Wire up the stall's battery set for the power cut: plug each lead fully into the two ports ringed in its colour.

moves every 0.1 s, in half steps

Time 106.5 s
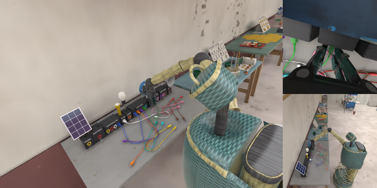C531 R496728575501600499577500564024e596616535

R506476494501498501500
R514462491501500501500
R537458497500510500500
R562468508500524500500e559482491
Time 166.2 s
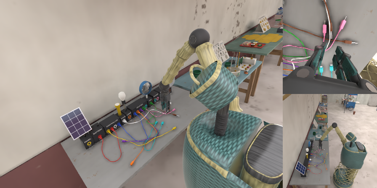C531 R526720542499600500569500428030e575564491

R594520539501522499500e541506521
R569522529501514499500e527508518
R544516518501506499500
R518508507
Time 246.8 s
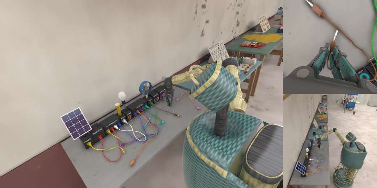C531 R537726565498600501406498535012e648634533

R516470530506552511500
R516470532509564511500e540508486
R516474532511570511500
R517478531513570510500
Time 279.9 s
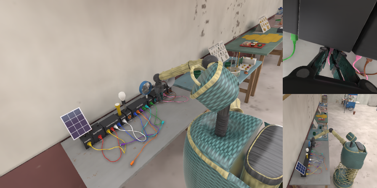C531 R516727591501600498576500565012e612625538

Re507490496
hold
hold
hold
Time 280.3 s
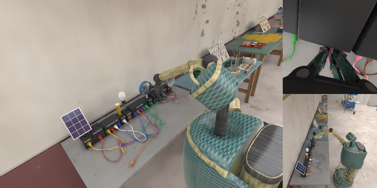C531 R516728591501600498576500565012e613624538

R499500501
R499498501504500501500
R500498500
hold
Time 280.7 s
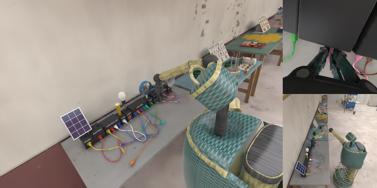C531 R516728591501600500576500565012e613623538

hold
R499496501
hold
hold
R500498500500500500500
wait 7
R499498499500500500512
hold
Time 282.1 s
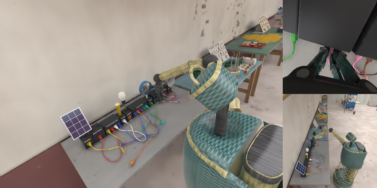C531 R516728591501600499576500565012e613624538

hold
hold
R501496499500500500507
R506480494501502501500
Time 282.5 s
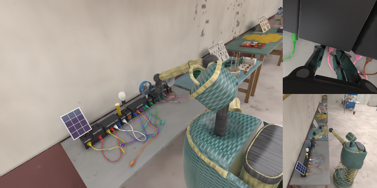C531 R517727591501600499576500565031e614623538

R507462484
R507458459501508499500
R502466432501518499500e527468484
R495480405500530500500e524466481
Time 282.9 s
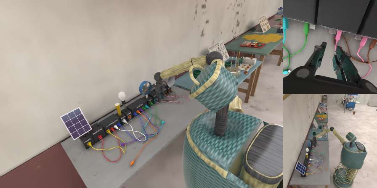C531 R518719580500600501582500557031e619617535

R489494386500542500500e511460480
R487500374500554500500e501456479
R485498373500560500500e494452477
R487498371499562499500e484448476
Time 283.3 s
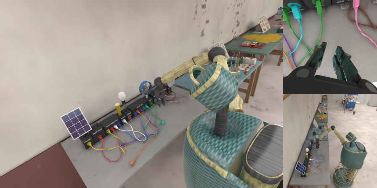C531 R515719553500600501598500519031e620607530

R485500373497562500500e474446475
R485504370499564501500e466444472
R485506373500558500500e456446471
R487514380499550499500e449452472
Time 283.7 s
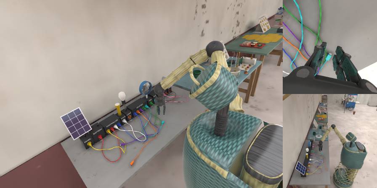C531 R512720525500600501597500475031e612595524

R487522391497540500500e445462476
R491522418497526500500e453474485
R495518448499512501500e466486492
R498512473499506501500e483496497
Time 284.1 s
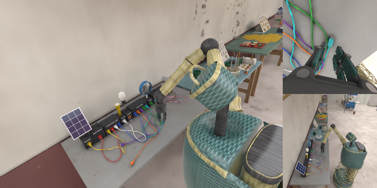C531 R511724509500600501591500458031e602588519

Re497502500
R499500499499500499500
hold
R499502499
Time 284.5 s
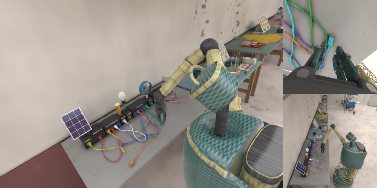C531 R511724509501600500591500458031e601588519

R497512500
R496524501
R496534501500498500500e482518513
R496540501
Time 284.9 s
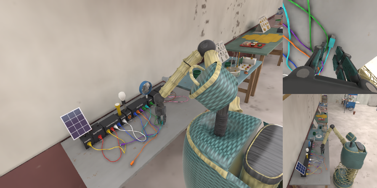C531 R510730509501600500591499459031e598590521

R499534501
R500524500
hold
R501502499
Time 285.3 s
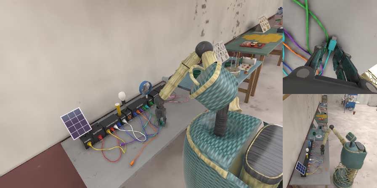C531 R510735510501600500591499459031e594592522

hold
R499500499500500500469
hold
hold
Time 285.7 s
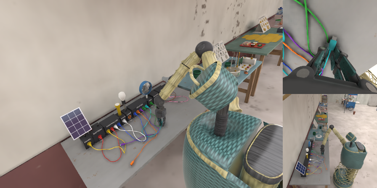C531 R510735509500600500591500459017e594592522

hold
hold
hold
R500488500
R501474501e523494497
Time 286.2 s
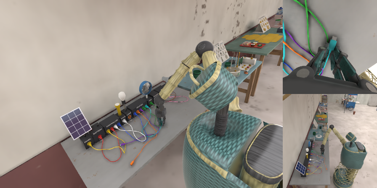C531 R510733510501600500591499459017e595592522

R501462499
R500460500
R500474500500502500500
hold
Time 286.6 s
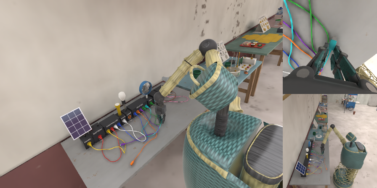C531 R510727510500600500591500458017e599589520

R500500500500500500500
hold
R499496501
R501482510500496500500
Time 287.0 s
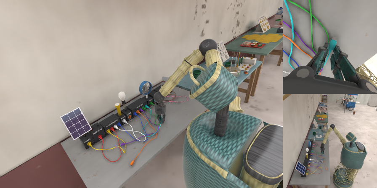C531 R510726510500600500591500459017e600589520

R504466521500490500500e537502503
R509444540500480500500e561506504
R512428554500470500500e574510502
R513432564500464500500
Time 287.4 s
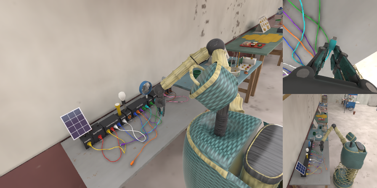C531 R512713520499600500597501476017e612590520

R513446569500460500500
R515462579501458499500e547530512
R517478588501454499500e540538520
R520498596499450499500e533546524
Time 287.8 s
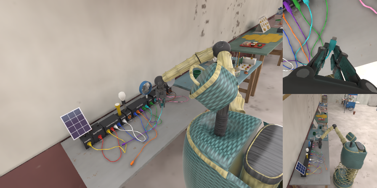C531 R515706536500600500600500505017e624597523

R520514602500446500500e524550527
R520532599501446499500e516552527
R518544593503448500500e504552527
R506554590503454500500e490550527
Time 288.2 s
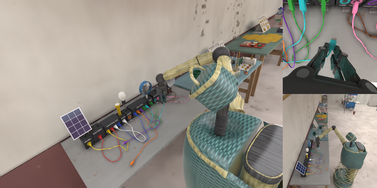C531 R520714560500600499588500548017e627609529

R493556586503460500500e473548530
R478554582501470501500e455542529
R466548577501480501500e445536524
R468534558503490500500e451528519
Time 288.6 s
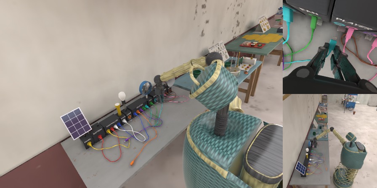C531 R515725578500600499577501564017e619618535

R476522535503496500500
R487508516
hold
hold
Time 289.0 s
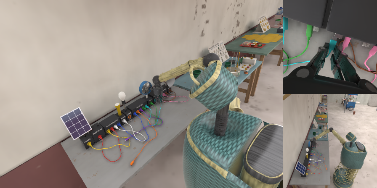C531 R513727581500600500576500565017e614620537

hold
hold
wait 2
R497500497
hold
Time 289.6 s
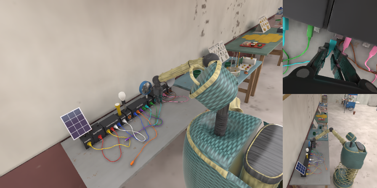C531 R513727581500600500576500565017e614620537

hold
R500498500
hold
R499498501
R497498503
R494498506
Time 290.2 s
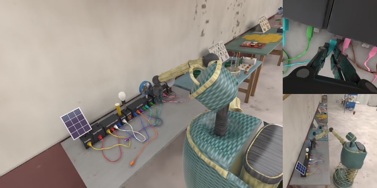C531 R513727582500600500576500565017e613620537

R493500507
R492500506
R492500506
R493498507
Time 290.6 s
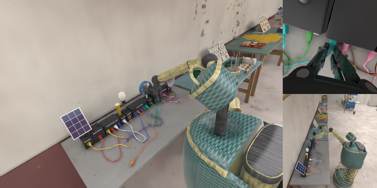C531 R511727583500600500576500565017e611621537

R493498510
R490500513
R487500513
R486500514
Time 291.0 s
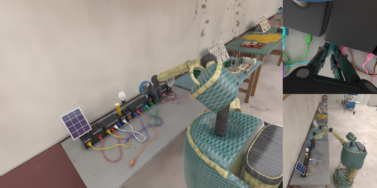C531 R511727584501600499576500565017e609621537

R486500517
R485500518
R485500518
R499502501500500500500
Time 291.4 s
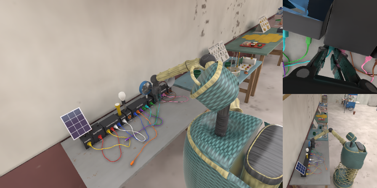C531 R510727585502600498576500565017e607622538

R497502500503500503500
hold
hold
hold
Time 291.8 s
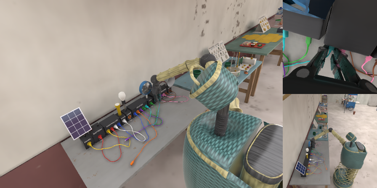C531 R510727585501600499576500565017e608621537

hold
R494500500503500503500
R496500499
hold
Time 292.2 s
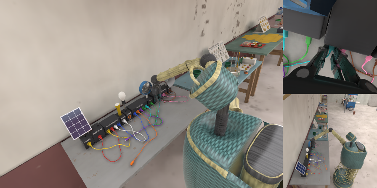C531 R510727585501600500576500565017e608621537

hold
hold
R494500500
hold
hold
R499500499500500500500
hold
hold
hold
R499498499
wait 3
R499500499500500500512
hold
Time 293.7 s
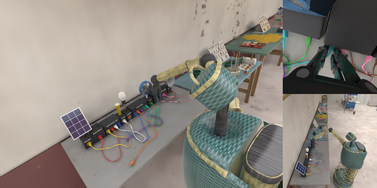C531 R510727585501600499576500565020e608620537

hold
R500498500
R501494499
R504478493501500501500
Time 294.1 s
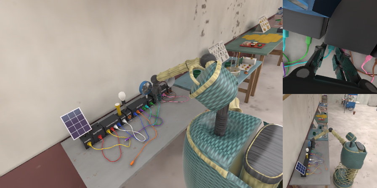C531 R510726585501600499576500565029e609620537

R503462480501498501500
R487460456500492500500
R464468434500484500500e494478492
R443484413500472500500e475484494
